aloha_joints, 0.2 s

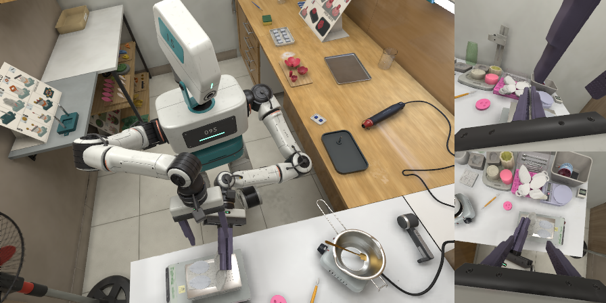R joints 136 22 -111 82 -62 89 61, 515 -116 278, 26 -4 -96, -14 -99 0, 86. L joints 67 9 -73 107 -3 -78 -82, 586 -101 196, 93 -32 -20, -19 -85 48, 6. Torso joints 202. Base. Camera 781 -63 990, -59 10 -80, 32 94 -12
[1.168, 0.151, -1.282, 1.865, -0.048, -1.354, -1.431, 0.05, 2.372, 0.381, -1.929, 1.423, -1.084, 1.546, 1.071, 0.67, 0.202, 0.000, 0.000, 0.000]

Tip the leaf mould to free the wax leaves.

[1.091, 0.198, -1.237, 1.896, -0.099, -1.293, -1.314, 0.00, 2.372, 0.380, -1.929, 1.423, -1.084, 1.546, 1.071, 0.67, 0.202, 0.000, 0.000, 0.000]
